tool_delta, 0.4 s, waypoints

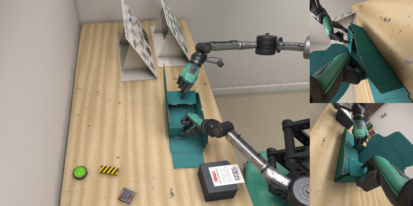R 156 924 935, -28 96 -9, -35 -19 -92, 20, tips 16 29 123, 13 84 125, 7 44 69, -10 41 61, -21 40 55. L 135 961 737, -67 74 -1, 9 6 -99, 0, tips 16 -37 124, 17 -49 125, 6 -45 62, -10 -43 56, -22 -41 51. Base. Camera 1001, 1 73 68, 100 -2 0

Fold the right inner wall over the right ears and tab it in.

R500489517509501499484t501509498i505468495m500500499r500501499l500501499 L502500504499501500500t506482493i504519491m500500500r500500500l501501500 B500500500
